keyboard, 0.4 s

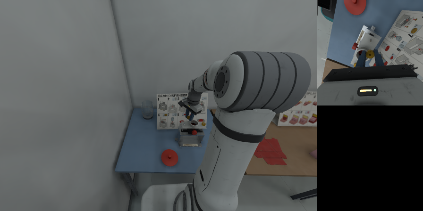R 197 492 485, 1 100 0, -54 1 84, 25. Base. Camera 728, 0 63 78, 100 0 0

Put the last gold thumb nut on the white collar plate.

> a24 f13 s10 q29 x25
